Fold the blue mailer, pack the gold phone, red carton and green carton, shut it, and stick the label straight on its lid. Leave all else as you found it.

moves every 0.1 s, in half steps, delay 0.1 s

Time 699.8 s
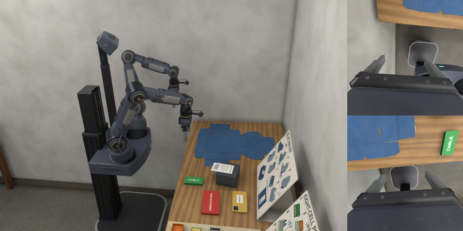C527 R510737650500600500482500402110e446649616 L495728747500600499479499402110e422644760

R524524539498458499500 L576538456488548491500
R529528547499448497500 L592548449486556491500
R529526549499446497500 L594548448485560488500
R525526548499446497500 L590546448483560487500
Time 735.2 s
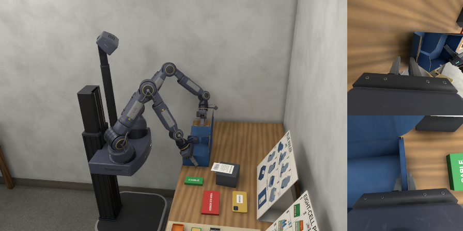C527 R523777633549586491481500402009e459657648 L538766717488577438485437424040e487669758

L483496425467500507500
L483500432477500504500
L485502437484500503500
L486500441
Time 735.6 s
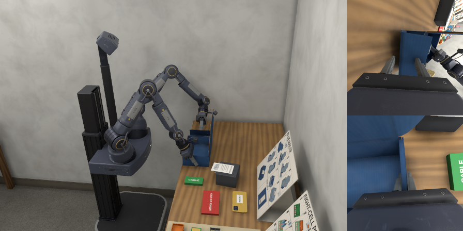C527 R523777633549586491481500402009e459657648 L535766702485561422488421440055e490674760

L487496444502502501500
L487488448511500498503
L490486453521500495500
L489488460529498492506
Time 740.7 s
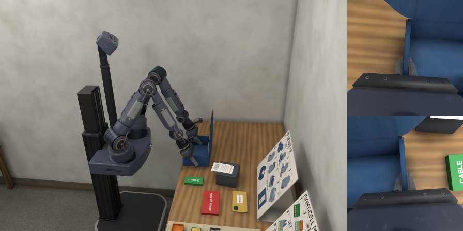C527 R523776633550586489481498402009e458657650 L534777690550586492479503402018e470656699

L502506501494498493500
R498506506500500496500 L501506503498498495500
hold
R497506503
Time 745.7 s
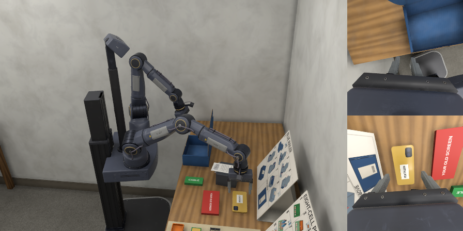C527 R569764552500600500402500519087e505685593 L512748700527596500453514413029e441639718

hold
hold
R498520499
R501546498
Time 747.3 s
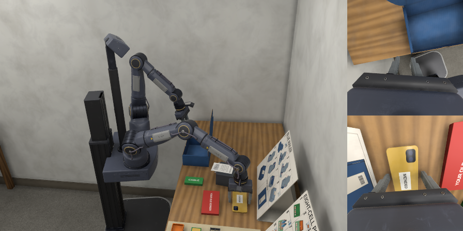C527 R570779552500600500402500519082e508692592 L512748700527596501453514413029e441639718

hold
R497498501500500500495
hold
R499498502500500500495
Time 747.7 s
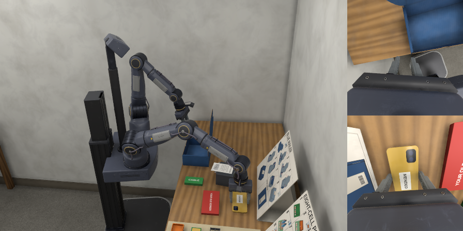C527 R570779552500600500402500519072e508692592 L512748700527596501453514413029e441639718

hold
hold
R497498501
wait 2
R477450500500488500500 L462478509505528510500
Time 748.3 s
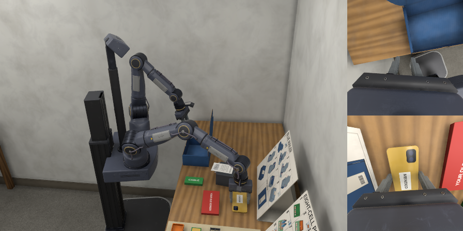C527 R570779552500600500402500519072e508692592 L512748700527596501453514413029e441639718

R451406501500474500500 L427458518509556521500
R416400503498456499500 L412450525511568523500
R389432501500442500500 L419454523511564523500
R379448499500436500500 L450472513508538514500
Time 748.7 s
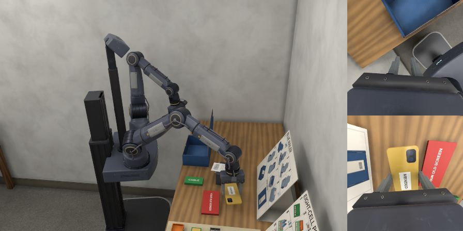C527 R553762551501600500401501488072e495670593 L496738704511599499418509443029e433642742

R374448500499434502500 L482488504504514506500
R371446501499432502500 L496498500
R378448508501432503500
R392460543501430503500
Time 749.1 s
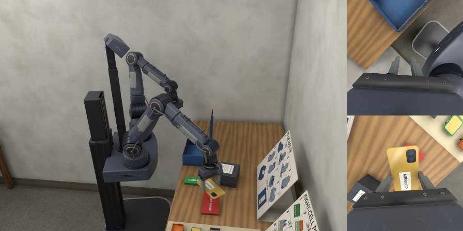C527 R526751552501600500419501441072e471652591 L494737704509600500415507448029e432642744

R414476581499430502500
R431488609499430502500
R444494620500432500500
R452496623500434500500
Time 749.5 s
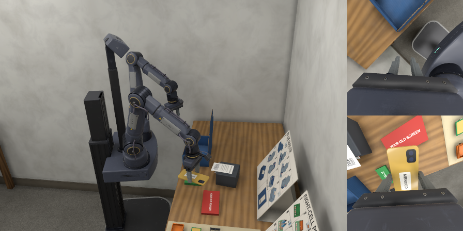C527 R511748573501600500459500409072e450644592 L494737704509600500415507448029e432642744

R451498625501434503500
R449498626502434501500
R450498627500434500500
R454498628500432500500
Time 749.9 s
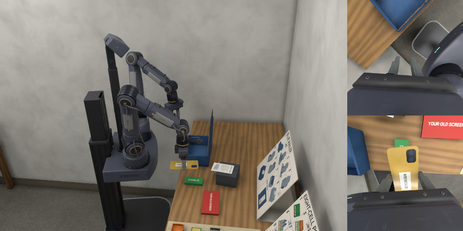C527 R500749600501600500509500400072e438643590 L494737704509600500415507448029e432642744

R468500625502434501500
R505506624502432501500
R543512619501432503500
R568514615501432503500
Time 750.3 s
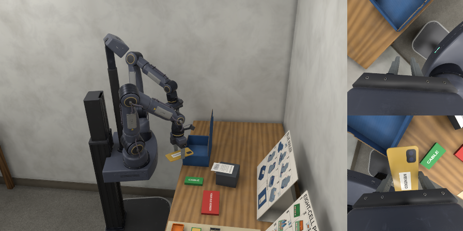C527 R500750626500600500557500418072e448642596 L494737704509600500415508448029e432642744

R576516610501434498500e601510578
R581516609501434498500
R579516609503436499500
R575516603502440501500
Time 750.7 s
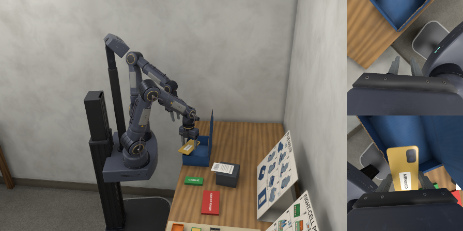C527 R517754650499600500590500456072e469646613 L494737704509600500415508448029e432642744

R562512585501448498500
R538508553501468498500
hold
hold
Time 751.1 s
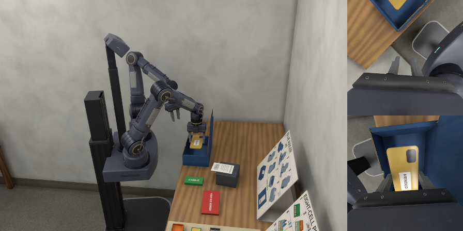C527 R525756662500600500598500480072e478651620 L494737704509600500415507448029e432642744

hold
hold
hold
R501498498 L499498497
hold
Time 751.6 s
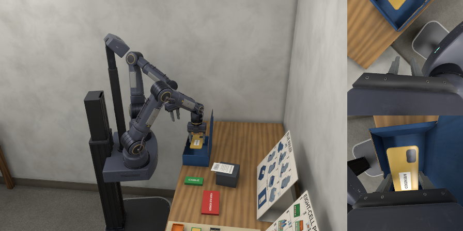C527 R525756662500600500598500480072e478651620 L494737704509600500415507448029e432642744

R499498497
hold
hold
hold
R496536500
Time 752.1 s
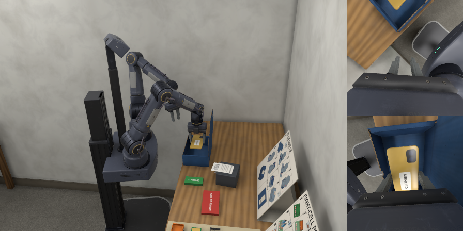C527 R525756662500600500598500479072e478651620 L494737704509600500415507448029e432642744

R496576500
R496590500 L498500499
R496582499
R498558499
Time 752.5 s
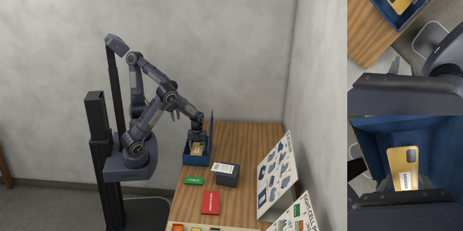C527 R525774662500600500598500479072e487657625 L494737704509600500415507448029e432642744

R498532499500500500512
R498510499
hold
hold
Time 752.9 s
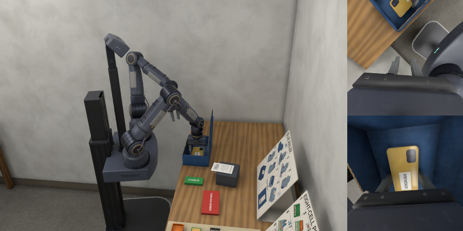C527 R525779662500600500598500479077e489660627 L494737704509600500415507448029e432642744

hold
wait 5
R496500499
hold
hold
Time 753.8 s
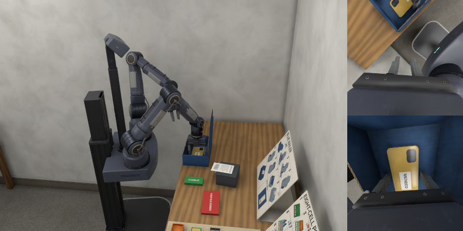C527 R525778662500600500598500479084e489659627 L494737704509600500415507448029e432642744

hold
R498442499
R495388496500504500516
R483382477501520498500
R469408452500540500500
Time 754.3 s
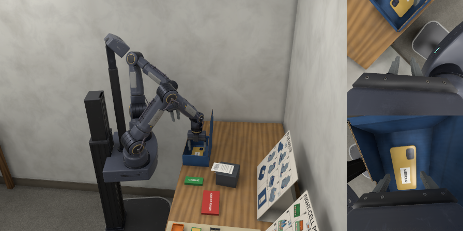C527 R524764661500600500597500477084e479651620 L494737704509600500415507448029e432642744

R453448427499558502500
R442482414500572500500
R443498408500576500500
R446500405500578500500
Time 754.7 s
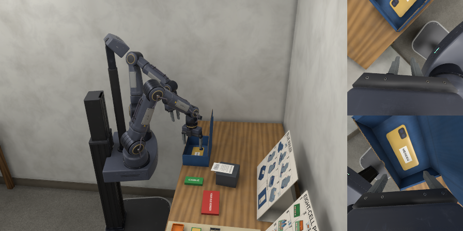C527 R514754645500600500576500435100e464644609 L494737704509600500415507448029e432642744

R462500402499580502500
R480498401499578502500
R494498397500576500500
R502500392500578500500
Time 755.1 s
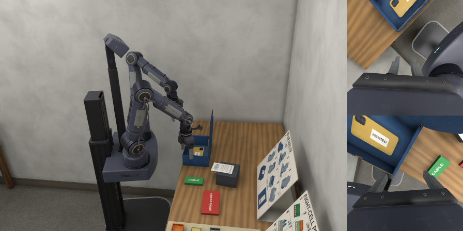C527 R508754623500600501526501404100e454642600 L494737704509600500415507448029e432642743

R505500391500578500500
R505498391498578499500
R505498391497578501500
R505500391499578502500
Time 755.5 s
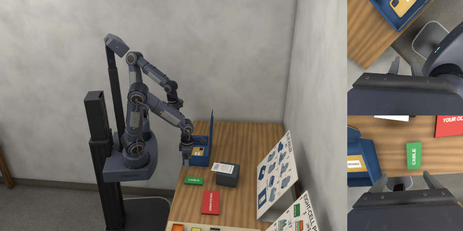C527 R509754600500600501468501405100e451643596 L494737704509600500415507448029e432642743

R512502393500578500500
R520506401498576499500e540510507
R536514404498578499500
R553520415498576499500
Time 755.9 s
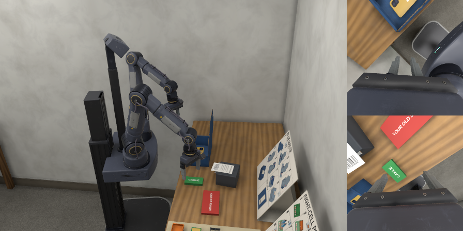C527 R513756577500600501420500440100e460645596 L494737704509600500415507448029e432642744

R561526418498578499500
R564528421500576500500
R559526428500570500500
R551522438498560499500
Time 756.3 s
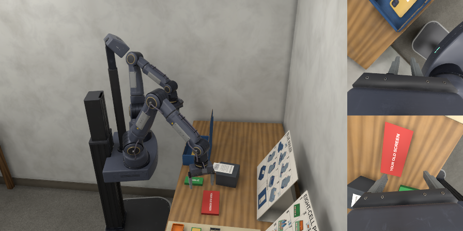C527 R527762559499600501400499494100e480656596 L494737704509600500415508448029e432642744

R530512464499536497500
R511504489
hold
hold
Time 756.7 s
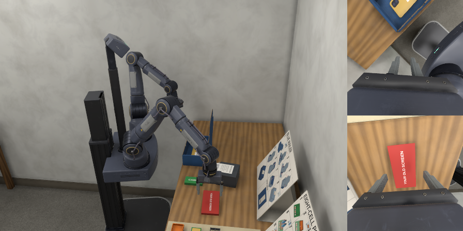C527 R532764552500600500401500517100e485660595 L494737704509600500415508448029e432642744

hold
hold
R497496503
R499496504
hold
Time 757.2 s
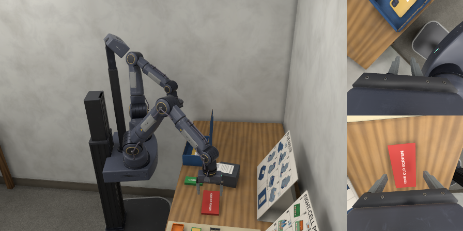C527 R532764552500600500401500516100e485659595 L494737704509600500415507448029e432642744

hold
hold
R502522501
R504546501
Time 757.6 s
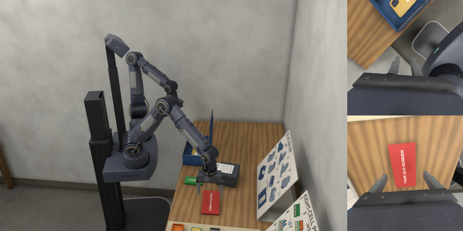C527 R533766553500600500401500516100e486660595 L494737704509600500415507448029e432642744

R504558501
R500554500
R500542500
R498524499
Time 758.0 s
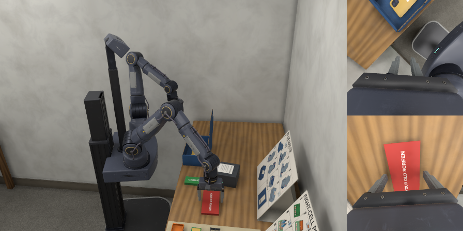C527 R534777553500600500401500516100e491666593 L494737704509600500415507448029e432642744

R497512501
hold
hold
R499498502500500500497
hold
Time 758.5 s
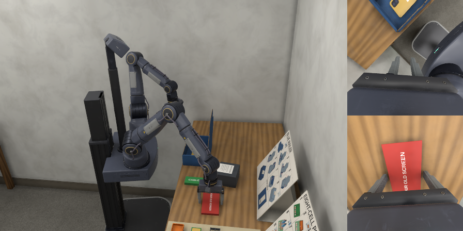C527 R533779553500600500401500516100e492667592 L494737704509600500415507448029e432642744

hold
R497498501500500500497
hold
R498498499500500500497
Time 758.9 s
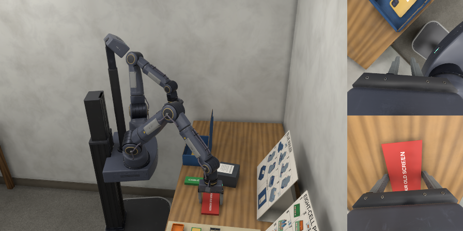C527 R533779553500600500401500516094e492667592 L494737704509600500415507448029e432642744

hold
R497498501500500500497
hold
R499498502498500499497
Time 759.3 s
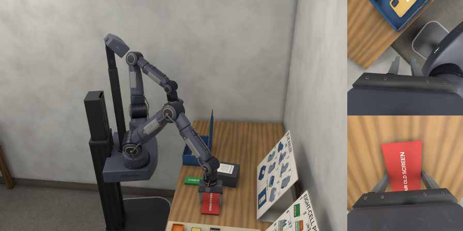C527 R533779553500600500401500516088e492667592 L494737704509600500415507448029e432642744

hold
R497498501500500500497
hold
R498498499
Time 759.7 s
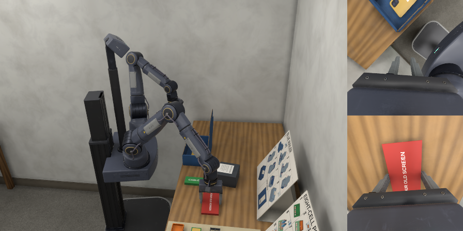C527 R533779553500600500401500516084e492667593 L494737704509600500415507448029e432642744

hold
hold
hold
R487452512500488500500
R471408526500474500500
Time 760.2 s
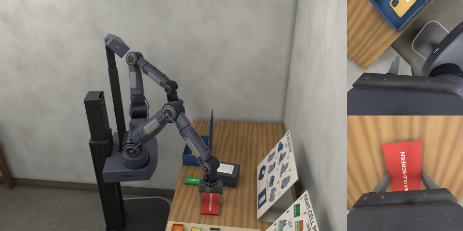C527 R533776553500600500401500513084e490664593 L494737704509600500415507448029e432642744

R446406546500454500500
R426432560500436500500
R419446568500428500500
R421448569500428500500
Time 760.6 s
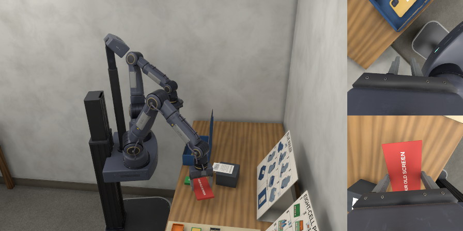C527 R519759565501600500404501471084e468649596 L494737704509600500415507448029e432642744

R420448571499426502500
R425452570499426502500
R439464582501426503500
R458476595502426501500
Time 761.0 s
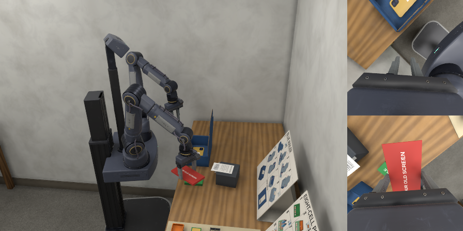C527 R503750581501600500435500424084e442643592 L494737704509600500415507448029e432642743

R475488606500428500500
R485496614499426502500
R490498618499426502500
R491498616502428501500
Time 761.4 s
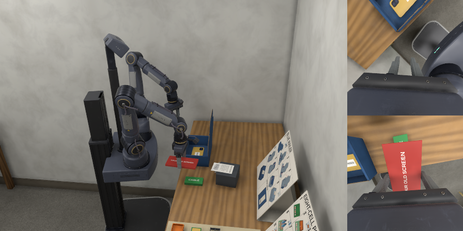C527 R499748605500600499485499401084e438643591 L494737704509600500415507448029e432642744

R491498616502428501500
R493500615502430501500
R505502613502428501500
R523506605502428501500
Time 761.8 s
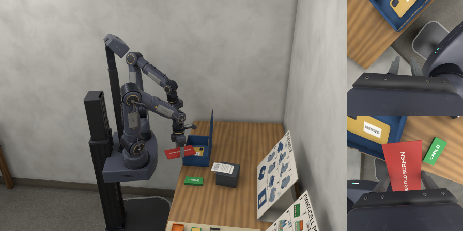C527 R498748629500600500538500408084e446641598 L494737704509600500415508448029e432642744

R547512597502426501500
R570518588503426499500e585510575
R578520578503430499500
R581522580501428498500
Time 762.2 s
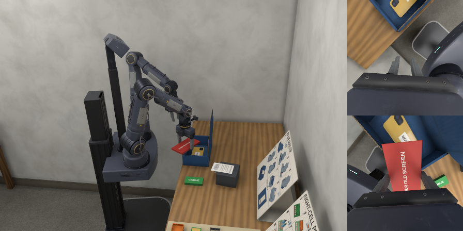C527 R512752649500600500582500442084e463643613 L494737704509600500415508448029e432642743

R573520572500434500500
R564516562500442500500
R538508536503466499500
R511502511
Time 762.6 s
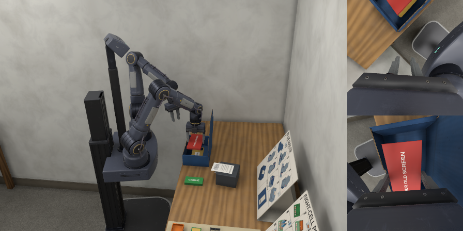C527 R524756662499600500598501479084e477650622 L494737704509600500415507448029e432642744

R501498498501500498500
hold
R501504498
R499532497501502498500
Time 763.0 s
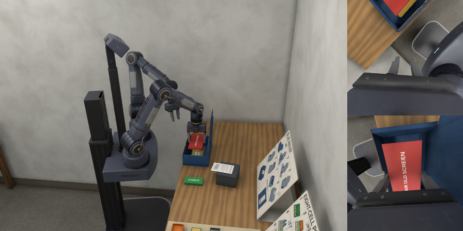C527 R525756662500600500598500479084e477650622 L494737704509600500415507448029e432642744

R497564497
R497580497
R498576499
R498556499
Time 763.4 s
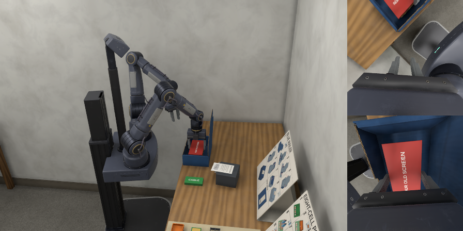C527 R525772662500600500598500479084e485656627 L494737704509600500415507448029e432642744

R499530497500502500513
R499510497
hold
hold
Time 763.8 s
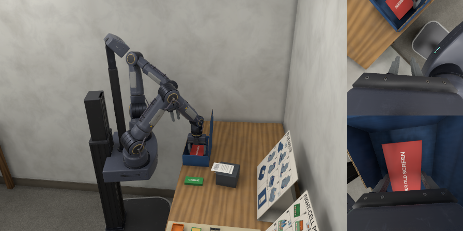C527 R525776662500600500598500478092e487658628 L494737704509600500415507448029e432642744

hold
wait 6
R497500497
hold
hold
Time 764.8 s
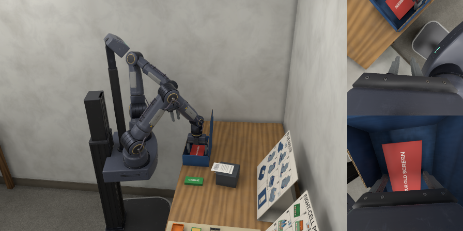C527 R525776662500600500598500478097e487658628 L494737704509600500415507448029e432642744

hold
R498444499
R495394496500502500497
R476388474501518498500
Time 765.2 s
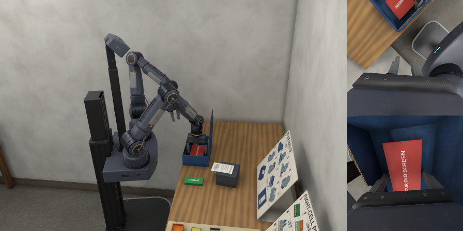C527 R525768662500600500597500478097e481653624 L494737704509600500415507448029e432642744

R454422446498540499500
R440458420499558502500
R437484400499570502497
R447498384499576502500
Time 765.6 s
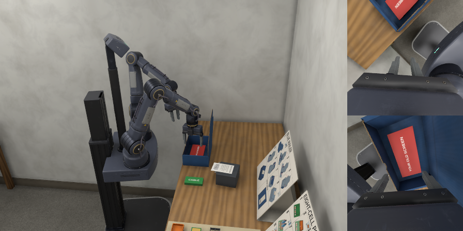C527 R515754648500600500585500447091e464644612 L494737704509600500415507448029e432642743

R465500378500576500497
R474500371500576500500
R481504373499574502497
R495518376497576501500
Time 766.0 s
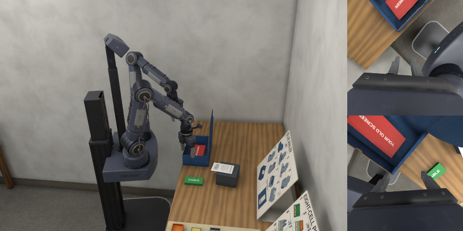C527 R508754622500600500543500410085e453642600 L494737704509600500415507448029e432642743

R513534385497576501497
R526544397498572499500e548514507
R529542412498558499497e556516510
R518526447498534499500
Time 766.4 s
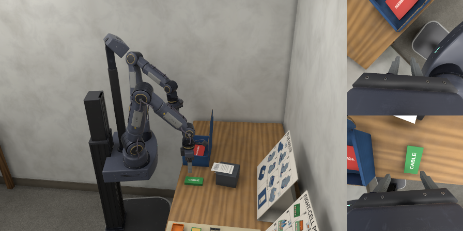C527 R512762598500600500489500401079e462645600 L494737704509600500415507448029e432642744

R504508484500512500497
R498498499
R499496502498498499497
R499498502
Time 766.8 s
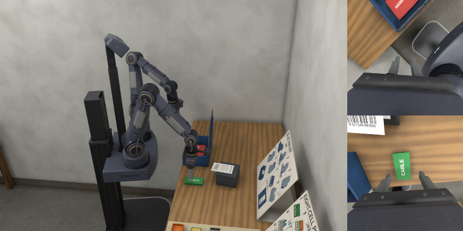C527 R513764594499600500479500402073e463645600 L494737704509600500415507448029e432642744

R497500501500500500497
hold
R499502502
R506522507501500498500
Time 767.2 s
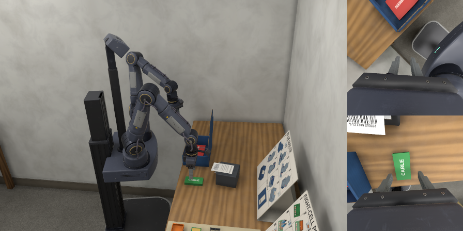C527 R513764594499600499479499402070e464645600 L494737704509600500415507448029e432642744

R511544511
R508554507
R502554505
R497542501
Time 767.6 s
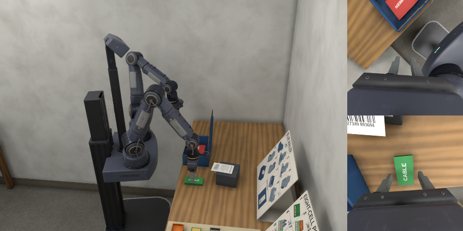C527 R515774595500600500479500402070e474650602 L494737704509600500415507448029e432642744

R497528501
R498510499
hold
hold
